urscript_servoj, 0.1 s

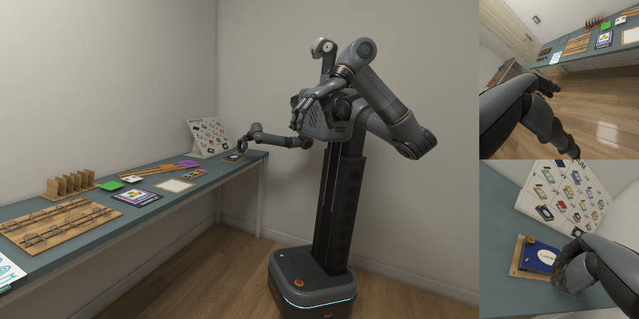R joints -28 20 -1 130 -26 -88 70, 345 -455 870, 3 -17 -98, 36 -92 17, 11, tips 17 35 122, 25 61 123, 6 63 123, -14 43 56. L joints -17 66 56 131 83 -98 17, 386 468 1175, 0 0 -100, -100 0 0, 96, tips 17 13 122, 29 -106 123, 6 -107 125, -18 -107 121. Torso joints 673. Base. Camera 764 1084 1257, -25 -93 -27, -97 25 3
servoj([-0.4925, 0.3444, -0.0178, 2.2725, -0.4526, -1.5296, 1.2262]) # right
rq_move(226) # right
set_thumb([0.017, 0.035, 0.122]) # right
set_index([0.025, 0.061, 0.123]) # right
set_middle([0.006, 0.063, 0.123]) # right
set_ring([-0.014, 0.043, 0.056]) # right
servoj([-0.2939, 1.1439, 0.9747, 2.2831, 1.4399, -1.7168, 0.2952]) # left
rq_move(0) # left
set_thumb([0.017, 0.013, 0.122]) # left
set_index([0.029, -0.106, 0.123]) # left
set_middle([0.006, -0.107, 0.125]) # left
set_ring([-0.018, -0.107, 0.121]) # left
set_torso([0.673])
set_base([0.000, 0.000, 0.0000])

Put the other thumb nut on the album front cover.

servoj([-0.4197, 0.3742, 0.0546, 2.2706, -0.2571, -1.5419, 1.1049]) # right
rq_move(255) # right
set_thumb([0.021, 0.063, 0.109]) # right
set_index([0.024, 0.047, 0.118]) # right
set_middle([0.006, 0.048, 0.116]) # right
set_ring([-0.013, 0.043, 0.056]) # right
servoj([-0.2936, 1.1446, 0.9748, 2.2818, 1.4405, -1.7171, 0.2947]) # left
set_base([0.000, 0.000, -0.0001])
